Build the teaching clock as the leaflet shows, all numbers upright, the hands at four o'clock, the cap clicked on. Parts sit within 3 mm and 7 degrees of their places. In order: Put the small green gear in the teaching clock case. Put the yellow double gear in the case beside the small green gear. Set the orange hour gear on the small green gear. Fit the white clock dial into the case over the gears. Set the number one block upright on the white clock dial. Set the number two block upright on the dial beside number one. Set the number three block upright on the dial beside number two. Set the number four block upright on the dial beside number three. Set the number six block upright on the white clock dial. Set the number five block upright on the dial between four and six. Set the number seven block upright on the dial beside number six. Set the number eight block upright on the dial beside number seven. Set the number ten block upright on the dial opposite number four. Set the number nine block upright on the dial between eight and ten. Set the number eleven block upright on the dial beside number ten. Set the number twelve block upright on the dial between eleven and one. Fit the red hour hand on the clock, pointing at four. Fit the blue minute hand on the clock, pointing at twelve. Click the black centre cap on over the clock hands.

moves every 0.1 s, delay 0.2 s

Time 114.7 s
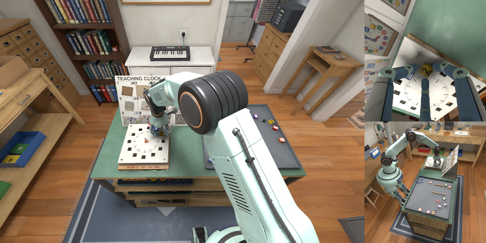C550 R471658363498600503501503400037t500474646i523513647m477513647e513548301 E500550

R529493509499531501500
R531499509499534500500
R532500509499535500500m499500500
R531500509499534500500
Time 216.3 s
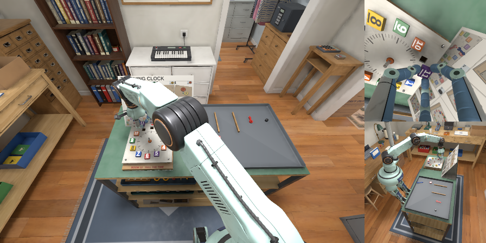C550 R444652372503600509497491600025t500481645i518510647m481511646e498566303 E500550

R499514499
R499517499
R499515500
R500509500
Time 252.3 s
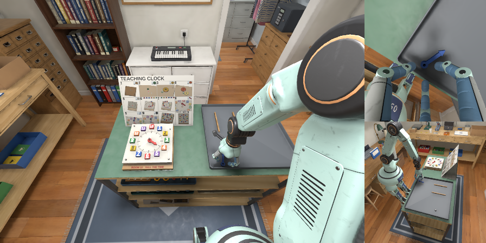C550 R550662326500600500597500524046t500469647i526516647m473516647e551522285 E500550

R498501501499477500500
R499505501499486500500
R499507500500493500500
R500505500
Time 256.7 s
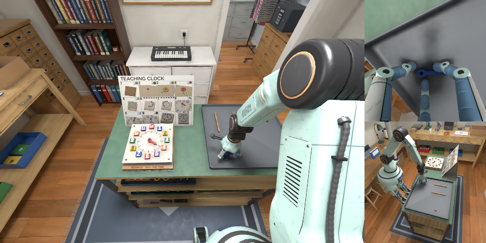C550 R557673337500600500578500563042t500469646i524514646m475514647e554532298 E500550

R500498500t500501500
R500493500
R500487498i501500501
R500482495
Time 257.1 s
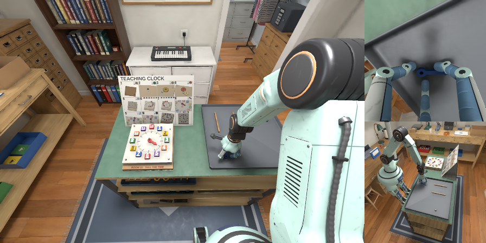C550 R557672337500600500578500563044t500470647i525515646m474515647e554532298 E500550

R501483494
R501488495
R500494497
R500498498
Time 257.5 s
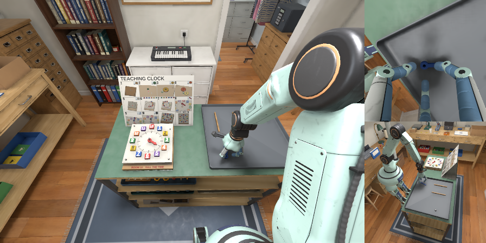C550 R557665336500600500578500563044t500470646i526515647m474515647e554527293 E500550

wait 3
Rt500497501i502501501m498501501
Rt500485504i513508503m487508503
Rt500470505i529517504m471517504
Rt500458501i538522500m461522500
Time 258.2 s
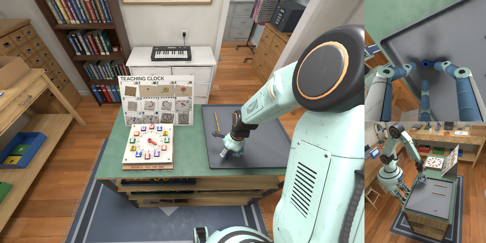C550 R557664335500600500578500563045t500470647i527515647m474515647e554526291 E500550

Rt500462496i533519496m467519497
Rt500477495
Rt500490497m491505497
Rt500497499
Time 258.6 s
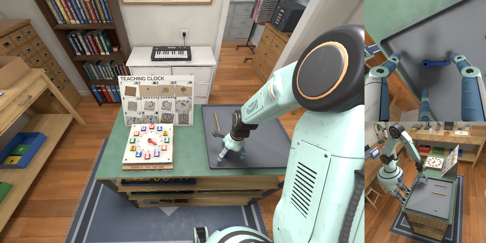C550 R557664335500600500578500563128t500428650i562536650m438536650e554526291 E500550

hold
hold
R500493500500499500500t500513500i490494500m510494500
R500487500500495500500
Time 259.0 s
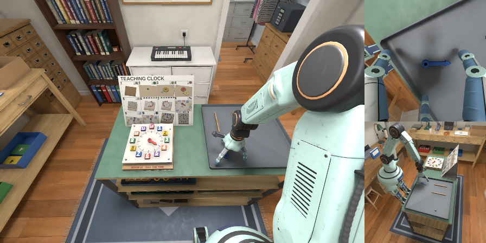C550 R557664335500600500578500563142t500418647i571541647m429541647e554526291 E500550

R500490500500482500500i491495499m509495499
R500497501500470501500t500506499i491495499m508496499
R500502502500466501500t500505500i490495500m509495500
R500504501500468500500t500505500i489494500m510494500
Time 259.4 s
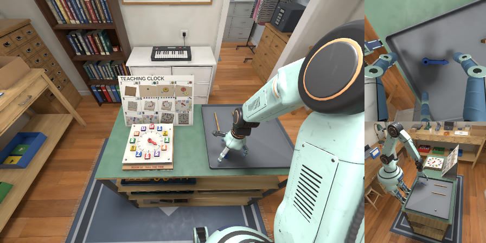C550 R557660335500600500569500572124t500430647i561535647m439535647e554524288 E500550

R500508500500481500500t500506500i489494500m510494500
R500511500500494500500t500507500i490494500m510494500
R500508501t500508500i490494500m510494500
Rt500508500i490494496m510494498
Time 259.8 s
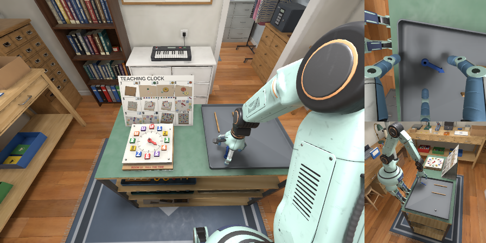C550 R557662335499600500534500594102t500437647i549528647m450529647e554525290 E500550

Rt500509500i490494493m510494494
R500500499t500509500i489494488m510494490
Rt500509500i489494490m511494488
Rt500511494i490494493m510494491
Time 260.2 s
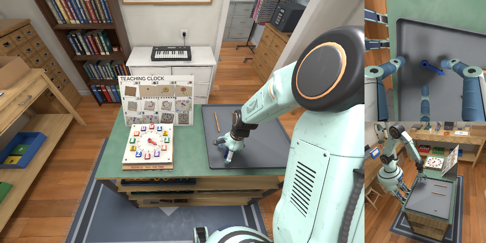C550 R557664335500600500533500594076t500447647i536521643m462522645e554526291 E500550

Rt500512490i491495497m510494495
Rt500512488
Rt500512491m505497500
Rt500509495
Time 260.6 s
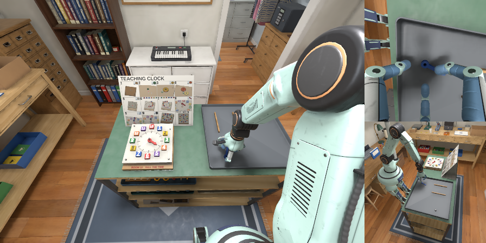C550 R557664335500600500533500594048t500461642i524514633m475514633e554526291 E500550

Rt500507498
Rt500505499
Rt500494502i498498499m502499499
Rt500499500i500499500m500500499
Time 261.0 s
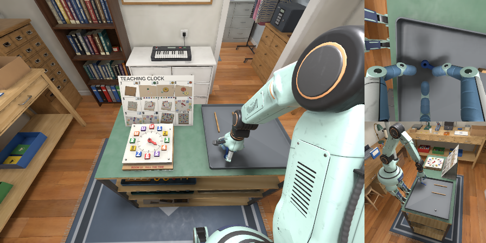C550 R557664335500600500533500594033t500473633i520512633m480511633e554526291 E500550

Rt500503500
Rm499501500
hold
hold
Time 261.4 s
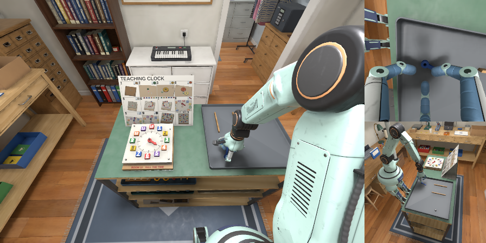C550 R557664335500600500533500594032t500473633i520511632m481511632e554526291 E500550

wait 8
R500502500
R500509500
R500517500
R500524500
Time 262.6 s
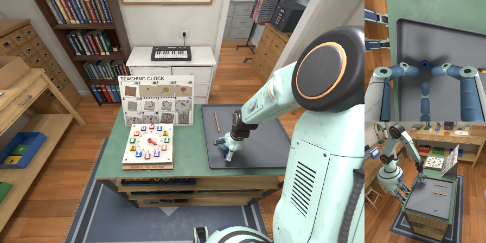C550 R557665335500600500533500594030t500477633i520511632m480512632e554526292 E500550

R500526500
R500520500
R500511500
R500505500
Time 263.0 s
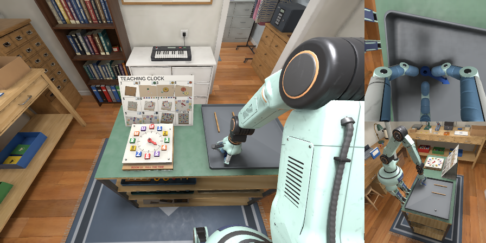C550 R557674335500600500533501594030t500477633i520511632m480512632e555532299 E500550

hold
Rt500504500i496498500m504498500
hold
Ri496498500
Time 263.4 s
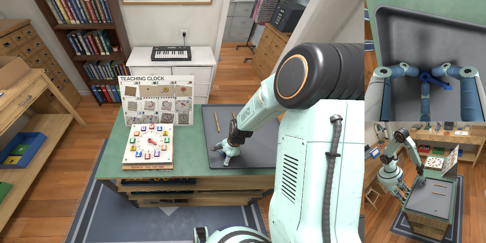C550 R557677335500600500533500594030t500477633i520511632m480512632e555534301 E500550

Rt500504500i496498500m504498500
Ri496498500m504498500
Rt500504500i496498500m504498500
Rt500499500i499500500m500499500
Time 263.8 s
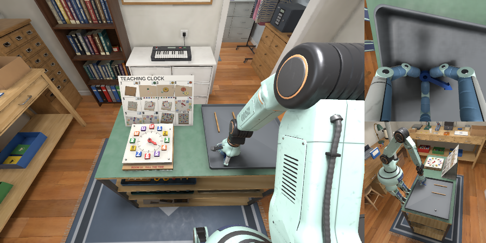C550 R557677335500600500533500594023t500480632i516509632m483510632e555534301 E500550

Rt500502498i496498497m503498497
Rt500504497i493496495m507496495
Rt500506496i492495494m509495494
Ri492496495m508496495
hold
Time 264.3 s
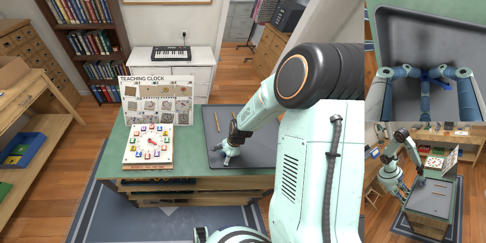C550 R557677335500600500533500594018t500482632i514508632m486508632e555534301 E500550

Rm507496496
Rt500505498
hold
R500498500
R500491500
R500479500
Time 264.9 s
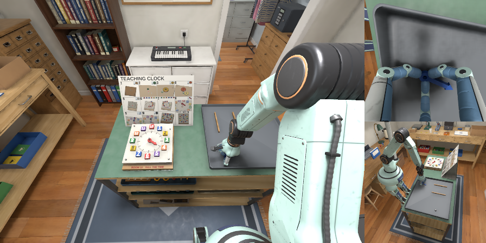C550 R557677335500600500533500594017t500483632i514507631m486508631e555534301 E500550

R500462500
R494450500
R479451502500498500500
R462461506500496500500
